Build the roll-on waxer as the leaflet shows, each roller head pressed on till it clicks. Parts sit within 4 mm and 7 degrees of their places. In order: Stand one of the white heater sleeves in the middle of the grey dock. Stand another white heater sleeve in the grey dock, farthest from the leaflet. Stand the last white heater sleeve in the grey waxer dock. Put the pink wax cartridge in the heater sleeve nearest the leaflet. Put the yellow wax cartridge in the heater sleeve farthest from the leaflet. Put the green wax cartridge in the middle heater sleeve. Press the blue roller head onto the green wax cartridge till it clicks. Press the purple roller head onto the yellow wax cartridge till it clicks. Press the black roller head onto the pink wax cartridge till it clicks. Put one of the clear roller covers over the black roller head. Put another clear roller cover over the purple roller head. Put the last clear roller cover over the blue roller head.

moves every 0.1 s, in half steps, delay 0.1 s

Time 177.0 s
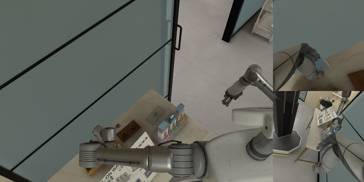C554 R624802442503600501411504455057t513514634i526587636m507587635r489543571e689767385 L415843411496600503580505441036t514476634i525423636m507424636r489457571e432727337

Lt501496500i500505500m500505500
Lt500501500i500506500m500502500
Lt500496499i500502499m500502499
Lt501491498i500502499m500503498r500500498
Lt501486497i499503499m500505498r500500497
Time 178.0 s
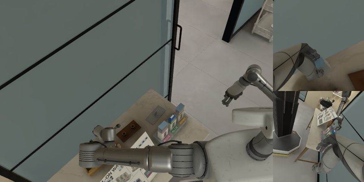C554 R624802442503600501411504455057t513514634i526587636m507587635r489543571e689767385 L415843411496600503580505441029t515473634i525428635m507428635r489457567e432727337

L502492498t501488497r500499497
L504466500t501488497r500499497
L508438504t501488497r500499497
L526420513500502500500t501489497
L549414523t501489498r500499499
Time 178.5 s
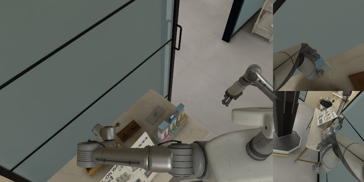C554 R624802442503600501411504455057t513514634i526587636m507587635r489543571e689767385 L415837412496600503580505441029t515473634i525428635m507428635r489455562e431722336

L565418533500504500500t501489498r500498499e494450514
L571424538t501488498
L575430540498504500500t501488497
L577434542t501488497
L579434542500504498500t501488497
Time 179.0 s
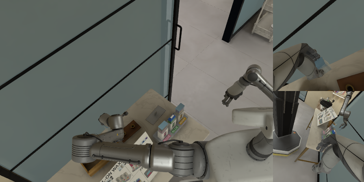C554 R624802442503600501411504455057t513514634i526587636m507587635r489543571e689767385 L431817421496600503579505438029t515473634i525428635m507428635r489453560e430710339

L581436542t501489497
L581438540500504500500t501489497e509490542
L583440540t501488497i500505499e511494546
L587442536500504500500t501488498e513496548
L593446530t501488498
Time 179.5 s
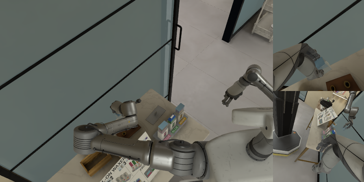C554 R624802442503600501411504455057t513514634i526587636m507587635r489543571e689767385 L451801432496600504577505436029t515473634i526428635m507428635r489453560e431708348

L597450522500504500500t501489498
L600454514t501488497
L604462504500504498500t501488497e525514557
L606470496t501488497e529514561
L606476490500504500500t501489498e533524561
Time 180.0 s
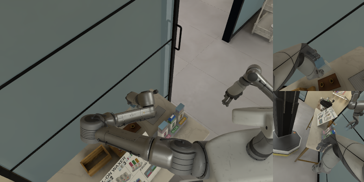C554 R624802442503600501411504455057t513514634i526587636m507587635r489543571e689767385 L477789437497600504575505434029t515473634i526428635m507428635r489453560e436710360

L608480482t501489498e537534561
L607488476498504500500t501489498e541538561
L607494470t501488497i499505499e547542563
L605502468498504498500t501488497e555544563
L603508468e559548561
